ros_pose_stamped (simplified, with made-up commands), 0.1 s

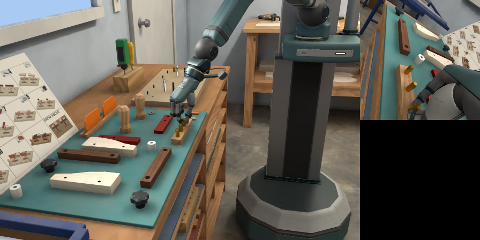R 607 -421 845, 0 0 -100, 78 -63 0, 0, tips 15 35 124, 17 55 126, 7 44 70. Base. Camera 1604 -180 1284, -89 -22 -39, -23 97 -3
pose: {position: {x: 0.6071, y: -0.4209, z: 0.8451}, orientation: {x: 0.903, y: 0.430, z: 0.002, w: 0.000}}
gripper: {position: 0.0000}
thumb: {thumb_x: 0.0150, thumb_y: 0.0347, thumb_z: 0.1238}
index: {index_x: 0.0167, index_y: 0.0555, index_z: 0.1255}
middle: {middle_x: 0.0066, middle_y: 0.0436, middle_z: 0.0699}
base: {forward: 0.0000, left: 0.0000, turn_left: 0.000}

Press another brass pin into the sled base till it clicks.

pose: {position: {x: 0.6071, y: -0.4209, z: 0.8453}, orientation: {x: 0.903, y: 0.430, z: 0.001, w: 0.000}}
thumb: {thumb_x: 0.0173, thumb_y: 0.0502, thumb_z: 0.1184}
index: {index_x: 0.0192, index_y: 0.0386, index_z: 0.1187}
middle: {middle_x: 0.0066, middle_y: 0.0435, middle_z: 0.0674}
